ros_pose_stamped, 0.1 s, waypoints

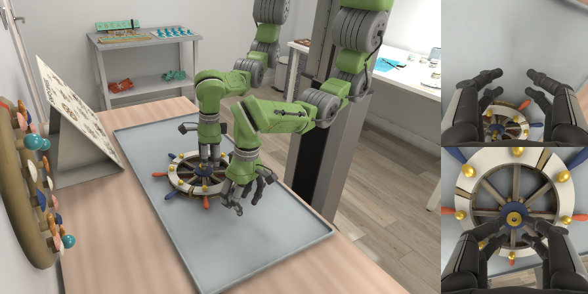R 496 86 61, 0 0 -100, -34 -94 0, 26, tips 18 -21 147, 18 21 146, -18 20 147, -18 -20 147. L 512 301 72, 0 0 -100, 97 26 0, 40, tips 19 28 147, 18 -28 147, -18 -28 146, -18 28 146. Base. Camera 877 795 630, -43 -73 -54, -87 50 3
right_pose: {position: {x: 0.4959, y: 0.0862, z: 0.0612}, orientation: {x: -0.985, y: 0.174, z: -0.001, w: 0.001}}
right_gripper: {position: 0.0258}
right_thumb: {thumb_x: 0.0181, thumb_y: -0.0209, thumb_z: 0.1470}
right_index: {index_x: 0.0184, index_y: 0.0209, index_z: 0.1463}
right_middle: {middle_x: -0.0184, middle_y: 0.0200, middle_z: 0.1466}
right_ring: {ring_x: -0.0184, ring_y: -0.0204, ring_z: 0.1468}
left_pose: {position: {x: 0.5117, y: 0.3005, z: 0.0721}, orientation: {x: 0.610, y: 0.793, z: 0.000, w: 0.002}}
left_gripper: {position: 0.0397}
left_thumb: {thumb_x: 0.0186, thumb_y: 0.0279, thumb_z: 0.1467}
left_index: {index_x: 0.0184, index_y: -0.0278, index_z: 0.1467}
left_middle: {middle_x: -0.0184, middle_y: -0.0282, middle_z: 0.1464}
left_ring: {ring_x: -0.0184, ring_y: 0.0279, ring_z: 0.1465}
base: {forward: 0.0000, left: 0.0000, turn_left: 0.000}

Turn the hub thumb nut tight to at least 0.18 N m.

right_pose: {position: {x: 0.4989, y: 0.0704, z: 0.0607}, orientation: {x: -0.956, y: -0.295, z: -0.003, w: -0.003}}
right_gripper: {position: 0.0264}
right_thumb: {thumb_x: 0.0181, thumb_y: -0.0215, thumb_z: 0.1472}
right_index: {index_x: 0.0184, index_y: 0.0216, index_z: 0.1467}
right_middle: {middle_x: -0.0184, middle_y: 0.0203, middle_z: 0.1467}
right_ring: {ring_x: -0.0184, ring_y: -0.0208, ring_z: 0.1469}
left_pose: {position: {x: 0.5120, y: 0.2999, z: 0.0718}, orientation: {x: 0.612, y: 0.791, z: 0.004, w: -0.002}}
left_gripper: {position: 0.0403}
left_thumb: {thumb_x: 0.0180, thumb_y: 0.0278, thumb_z: 0.1467}
left_index: {index_x: 0.0184, index_y: -0.0287, index_z: 0.1470}
left_middle: {middle_x: -0.0184, middle_y: -0.0283, middle_z: 0.1467}
left_ring: {ring_x: -0.0184, ring_y: 0.0278, ring_z: 0.1472}
base: {forward: 0.0000, left: 0.0003, turn_left: 0.000}
